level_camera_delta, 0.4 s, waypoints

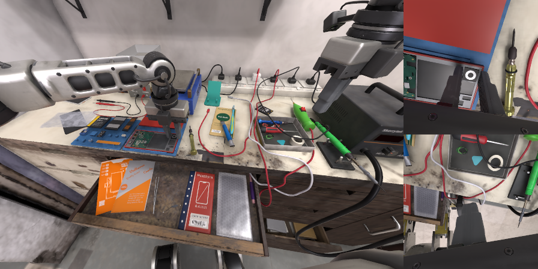R 257 160 247, 0 100 0, 95 0 31, 0. L -94 319 320, 1 100 1, 99 -1 -15, 23. Base. Head -8 45. Camera 431, 0 71 71, 100 0 0

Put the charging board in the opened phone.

R500500500500500500501 L496490500500502500500 B500500500
